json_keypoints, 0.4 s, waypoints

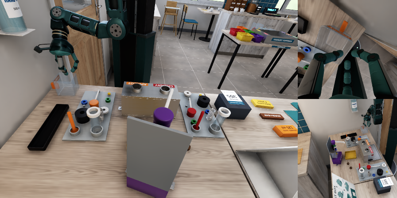R 222 -166 101, 0 0 -100, -84 -54 0, 26, tips 0 -21 152, 18 11 153, -18 11 153. Base. Camera 644 495 505, -71 -32 -62, -48 87 10
{"arm": {"points": [222.4, -166.0, 220.6, 241.7, -153.8, 100.6, 203.0, -178.5, 100.6], "thumb": [0.0, -21.4, 152.5], "index": [18.3, 10.6, 152.8], "middle": [-18.4, 10.6, 152.8]}, "base": [0.0, 0.0, 0.000]}

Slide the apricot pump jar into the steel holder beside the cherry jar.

{"arm": {"points": [222.0, -166.1, 204.2, 241.4, -154.0, 84.1, 202.4, -178.7, 84.2], "thumb": [0.0, -21.9, 151.8], "index": [18.7, 10.5, 152.9], "middle": [-18.9, 10.6, 152.9]}}
